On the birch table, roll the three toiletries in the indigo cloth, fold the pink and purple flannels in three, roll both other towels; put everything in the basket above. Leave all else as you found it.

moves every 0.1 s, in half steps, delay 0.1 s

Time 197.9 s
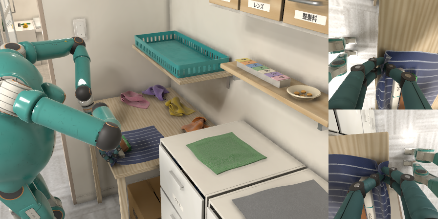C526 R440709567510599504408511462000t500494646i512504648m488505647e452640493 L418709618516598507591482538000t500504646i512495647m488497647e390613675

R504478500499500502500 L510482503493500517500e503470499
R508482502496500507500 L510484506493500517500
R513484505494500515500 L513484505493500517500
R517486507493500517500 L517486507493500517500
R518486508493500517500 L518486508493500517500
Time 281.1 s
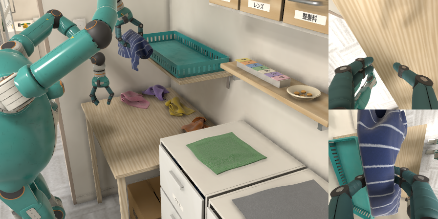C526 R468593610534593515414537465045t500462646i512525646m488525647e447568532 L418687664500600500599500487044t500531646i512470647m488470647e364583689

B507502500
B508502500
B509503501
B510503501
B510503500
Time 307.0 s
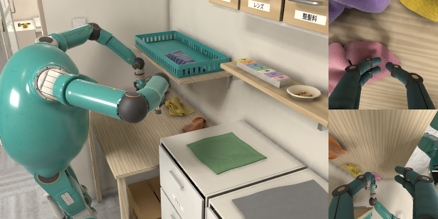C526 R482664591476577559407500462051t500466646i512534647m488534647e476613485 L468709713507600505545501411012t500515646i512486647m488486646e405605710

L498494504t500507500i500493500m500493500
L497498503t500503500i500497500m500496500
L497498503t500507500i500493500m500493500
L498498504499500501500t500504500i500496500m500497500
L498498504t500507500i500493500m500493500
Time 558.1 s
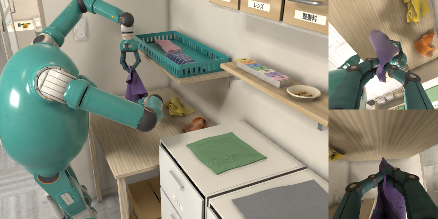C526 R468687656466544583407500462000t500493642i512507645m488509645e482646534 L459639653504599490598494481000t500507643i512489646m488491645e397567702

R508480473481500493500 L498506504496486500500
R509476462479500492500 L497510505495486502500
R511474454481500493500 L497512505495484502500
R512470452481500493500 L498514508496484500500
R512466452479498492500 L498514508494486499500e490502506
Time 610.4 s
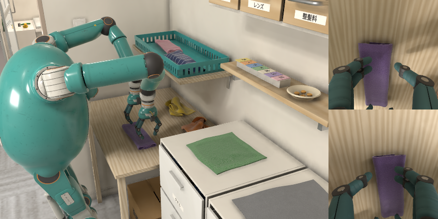C526 R478704606497600501407497462049t500466645i512533647m488533647e488600546 L463704644498600497593503538050t500534646i512467647m488467647e429593685

R501510503498500504500 L499510502498500504500
R502518505497498507500 L497516501497500507500
R502524505496498509500 L499524502496500509500
R502528505498500510500 L499526502497500507500
R501526503498500508500 L500524500497500505500
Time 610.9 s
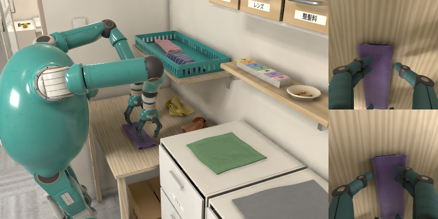C526 R479708607491600498408491462049t500466645i512533647m488533647e488606548 L463708644492600495592509538050t500534646i512467647m488467647e430599686

R502518501498500504500 L500520500
R500514500 L500514500499500502500
R500510500499500502500 L500510500t500499500i500501500m500501500
R500506500t500505499i500496499m500496499 L500508500499500502500t500495499i500504499m500504499
Rt500503500i500497500m500497500 Lt500496500i500504500m500504500
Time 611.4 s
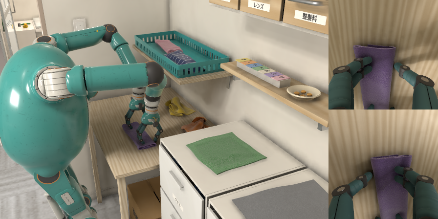C526 R479712607488599497408488462050t500466645i512533647m488533647e488609549 L462712644490599493592512538049t500534646i512467647m488467647e430602686

R498502499499500502500 L500502500499500502500i500503500m500503500
Rt500507499i500494500m500494500 L500502500t500492498i500507499m500507499
R500502500t500504500i500496500m500496500 L500502500499500502500t500485496i500512497m500512497
R500502500499500502500t500504500i500495500m500495500 L498502499t500484495i500514497m500514497
R500502500t500503501i500496500m500496500 Lt500487496i500513497m500513497
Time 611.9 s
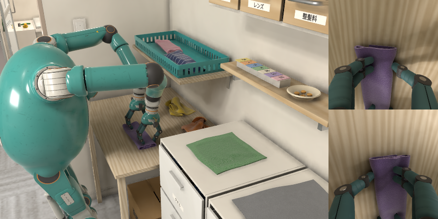C526 R478712607486599496409486462038t500473645i512529646m488528646e488610549 L462712644487599492592515537029t500521643i512475645m488475645e430604686

R500502500t500504500i500496500m500496500 L499502502501500503500t500491498i500510499m500510499
R498502499500500500500t500504500i500495500m500495500 L497502501t500492499i500509499m500508499
R499502497499500502500t500505500 Lt500492498i500509499m500507499
Ri500495500m500495500 L497502501499500502500t500491497i500509498m500508498
R500502500t500505500i500495500m500495500 Lt500492497i500508498m500508498
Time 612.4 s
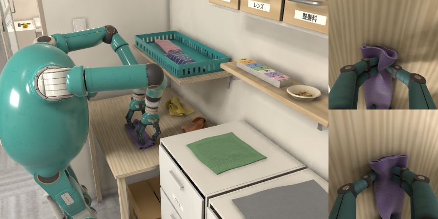C526 R477713607484599495409483462030t500478645i512525646m488524646e488611549 L462712643486599492591516537012t500513642i512484644m488485644e430604686

R500502500499500502500t500505500m500495500
Rt500505500i500495500m500495500 L498504499499500502500t500491497i500508498
Rt500504500i500495500m500495500
R501502498500500500500t500505500i500495500m500494500 Lm500507498
Ri500494500 Lt500491497
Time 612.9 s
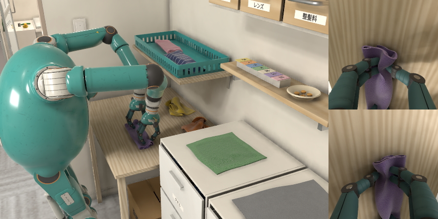C526 R477712607483598495409482462021t500483646i512521647m488521647e488611549 L461712643484598492591518537010t500513642i512486644m488486644e430604686

Rt500506499m500493499 L497504501499500502500i500508498
R502504501499500502500t500505499i500494499m500493499
Rt500507499i500493499m500493499 Lt500490496m500508498
R501504498i500493499m500493499 Li500508498
Rt500505498i500496498m500496498 L497504501499500502500
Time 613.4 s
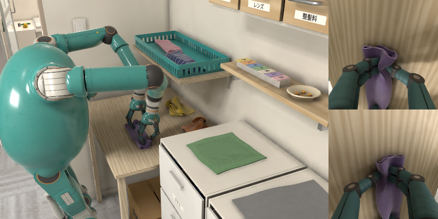C526 R477712607481598494410480462015t500486646i512519647m488517647e488612549 L461712643484598491591518537009t500513643i512486645m488487645e430605686

R503504499t500511495i500490497m500491497
Rt500517492i500486495m500486495 Li500509497
Rt500518492i500484495m500485495 Lt500489496
hold
Ri500486495 Lm500508497
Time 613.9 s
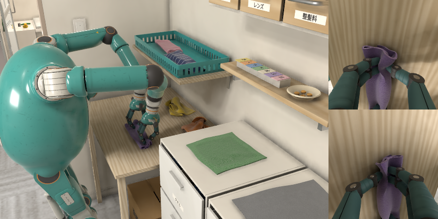C526 R477712607481598495410481462007t500491645i512516647m488514646e488612549 L461712643483598491591519537009t500513643i512487645m488487645e430605686

R503502499499502497500 L497502501503498499500
R501492498502502490500 L499494502506498492500m500509497
R499480497505500485500t500514493e501460498 L500482500507500486500
R497468496509500482500e500448496 L500468500506500483500
R496460498508500484500e497448492 L499458502505500485500t500489495i500509497
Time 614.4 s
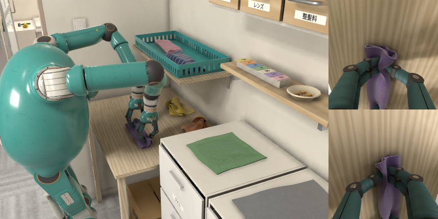C526 R477708606491600498408491462006t500491645i512515646m488513646e488604548 L461708643492600495592509538008t500512644i512487645m488488645e430598686

R498452499506500487500 L500452500506500487500
R500448500506500492500 L500450500507500490500e490446493
R499444502508500493500 L499444502506500492500e486444496
R498436504506500492500 L500436504505500494500e479444501
R500432504506500492500 L500432504503500493500t500488495e476444504
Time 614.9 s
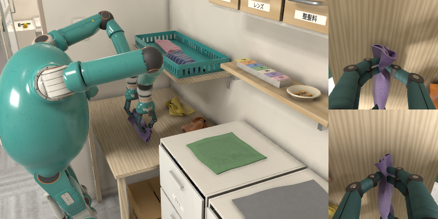C526 R477693607500600505408502462006t500490645i512515646m488512646e487591544 L461693644502600500592498538008t500513644i512487645m488488645e426583685

R500430504506500492500 L498430504504500491500e473446505
R498432504506500492500 L497432505506500492500e471450504
R500430504508500493500 L500430504506500492500i500509497e468450502
R500432504507500494500 L500432504505500494500m500509497e468454502
R497434505506500496500 L499434506504500495500e467458504
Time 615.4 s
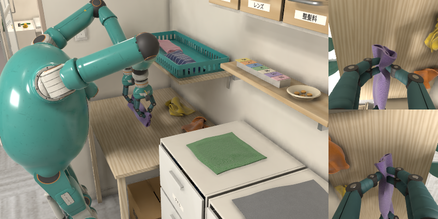C526 R477675608507599511408511462006t500490645i512514646m488512646e485580539 L461675645510599505592489538008t500513644i512488645m488488645e419571686

R498436508506498496500 L498434508504500495500
R499432511506498496500 L498432510504500495500
R498432510506500496500 L498432510504500495500t500487494
R497432512506500496500e482462482 L498432510504500495500
R497432512506500496500 L497432512504500495500
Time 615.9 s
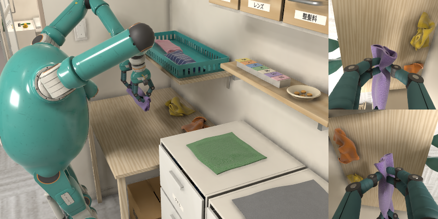C526 R476654611511598518409518462006t500490645i512514646m488512646e480568532 L461654648515598509591482538008t500513644i512488645m488489645e407558688

R498432513507500494500 L496434514504500495500
R498434514507498494500 L498436514504500495500
R498434514506498496500 L498434514505498494500e462474500
R497436516506500496500 L498436514505498494500e461472497
R497438516507500494500 L499438517507500494500
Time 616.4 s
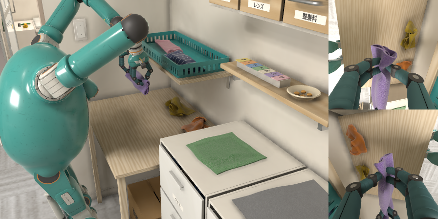C526 R475636615515596524410524463006t500490645i512514646m488512646e475561528 L460636652521597513589476537008t500513644i512488645m488489645e395551690

R500436520508498493500 L500436520505500494500
R501436521509498491500e484476497 L500436522506500492500
R501430525511498492500e479472501 L502430528507498490500
R504428529511498492500e483478503 L502428529507498490500
R504426533511498492500e484480506 L505426531507500490500
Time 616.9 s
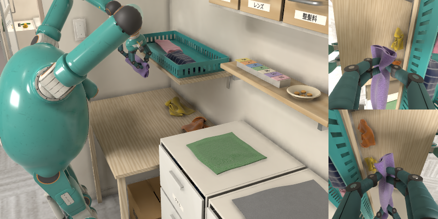C526 R476616622522592533413534464006t500490645i512514646m488512646e471555528 L460616659528594519587466536007t500513644i512488645m488489645e385548692

R506432534509498491500e485482513 L508432535507500490500
R511436538509498491500e485482517 L509438537507498490500
R510442540511496492500e488486521 L510442540507498490500
R512450541511496492500e491490520 L511450543506500492500
R512456541509498491500 L512456541507500490500e487514518
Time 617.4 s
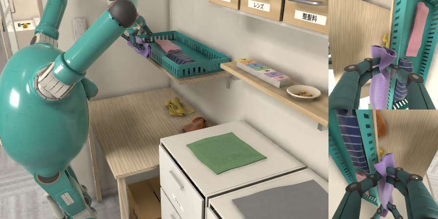C526 R478599632528587542417544465005t500490645i512513645m488511646e467550533 L463599669537590525583457534007t500513644i512488645m488489645e377547693

R512470541509498491500 L511470543507498490500
R515484543511498492500 L512484545507498490500
R516488545511498490500t500516492 L516490545505498489500
R518494546511496490500 L518496546505500489500
R523498551511496492500 L519498553505500489500
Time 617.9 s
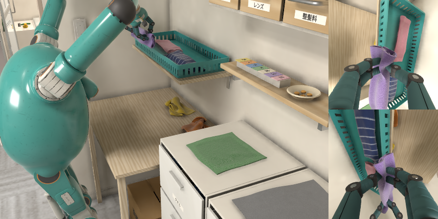C526 R482594645534580550422553468005t500490645i512513645m488511646e467551541 L467594682545584530578447532007t500513644i512488645m488489645e374551698

R524500556509496491500 L524498558505500489500
R525500559509496491500e500510538 L527500559505500489500
R530498558511496492500e499510539 L529500560505500489500
R532498559511496492500 L531500561505500489500
R533500560509496491500 L531500561505500489500e498510508
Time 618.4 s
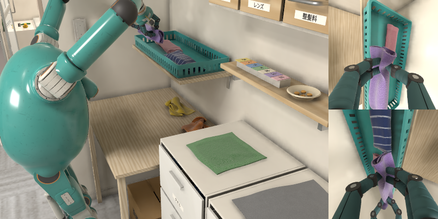C526 R489594659537573557427561469005t500490645i512513645m488511646e467553550 L474594697552579533573439530007t500513644i512489645m488489645e373555702

R534500558511496490500 L533498560506500487500
R535500557511496490500 L534500558504500486500
R536502555509496491500 L534504554503498488500
R537500553509496491500 L534502554505500489500
R538506551508496493500 L539504554504502491500
